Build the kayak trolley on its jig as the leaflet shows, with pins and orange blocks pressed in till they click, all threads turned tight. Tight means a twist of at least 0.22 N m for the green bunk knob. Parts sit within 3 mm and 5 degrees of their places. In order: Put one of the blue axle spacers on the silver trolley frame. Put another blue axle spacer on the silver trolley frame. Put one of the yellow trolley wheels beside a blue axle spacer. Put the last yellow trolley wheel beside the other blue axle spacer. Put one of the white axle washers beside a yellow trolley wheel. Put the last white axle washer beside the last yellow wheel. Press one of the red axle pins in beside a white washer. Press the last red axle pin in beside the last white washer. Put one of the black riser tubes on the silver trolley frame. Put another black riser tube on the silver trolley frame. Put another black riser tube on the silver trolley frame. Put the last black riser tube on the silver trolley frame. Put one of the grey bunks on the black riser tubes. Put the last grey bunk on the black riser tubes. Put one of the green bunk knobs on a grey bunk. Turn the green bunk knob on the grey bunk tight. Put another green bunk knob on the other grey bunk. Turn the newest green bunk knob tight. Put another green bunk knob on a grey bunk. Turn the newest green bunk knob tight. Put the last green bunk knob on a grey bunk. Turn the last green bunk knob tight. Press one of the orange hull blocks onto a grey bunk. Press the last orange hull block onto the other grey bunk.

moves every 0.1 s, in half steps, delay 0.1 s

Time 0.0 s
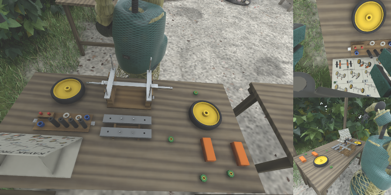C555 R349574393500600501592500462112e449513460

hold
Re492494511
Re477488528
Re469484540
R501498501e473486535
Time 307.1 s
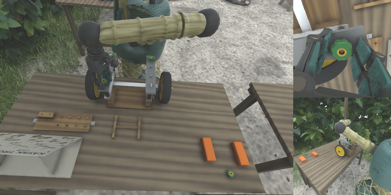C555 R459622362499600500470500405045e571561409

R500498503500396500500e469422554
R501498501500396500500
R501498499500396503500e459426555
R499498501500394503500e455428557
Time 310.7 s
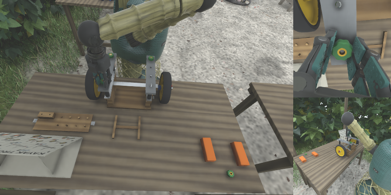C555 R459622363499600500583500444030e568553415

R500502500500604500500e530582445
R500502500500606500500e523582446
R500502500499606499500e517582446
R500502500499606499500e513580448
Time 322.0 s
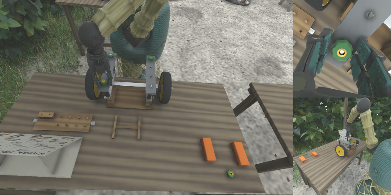C555 R459622362500600500586500551044e532516446

R501498501500396500500e401458551
R499498501500396500500
R499498501500396500500e397472544
R501500501500398500500e431484530
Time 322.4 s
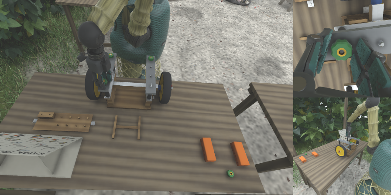C555 R459622363499600500524500597044e509508456

R501500501500402500500e472494511
R503500500500414500500e496498501
R500498500500434500478e506500500
R499498501500484500500e528506491
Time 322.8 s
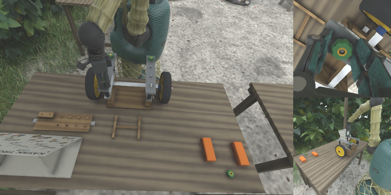C555 R459622362499600500456499590043e506508458

R500500500500538500500
R501500501500576500500e585522466
R501500501499596501500
R501500501499606501500e610540449
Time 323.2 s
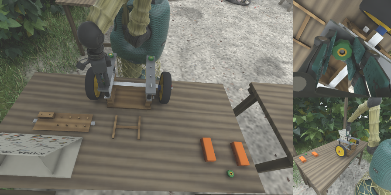C555 R459622363500600500487500599030e522512451

R501500501500608500500e607548443
R500500500500606500500e603556442
R500500500500606500500
R500502500501606501500e588564441
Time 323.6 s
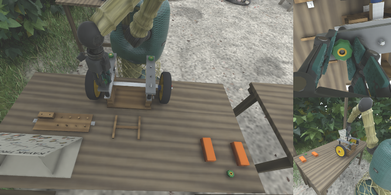C555 R459622363500600500562500579030e542523439

R500502500501606501490e585570438
R500502500501606501500e578574436
R500502500500606500500e569578436
R500502500500606500500
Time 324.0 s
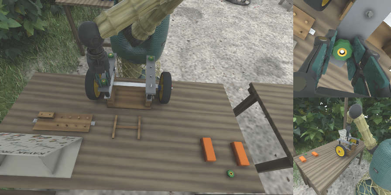C555 R459622363500600499599500511030e559538426

R500502500500606500500e552580439
R500502500500606500500e548586438
R500502500500606500500e541584439
R500502500500608500500e532582442
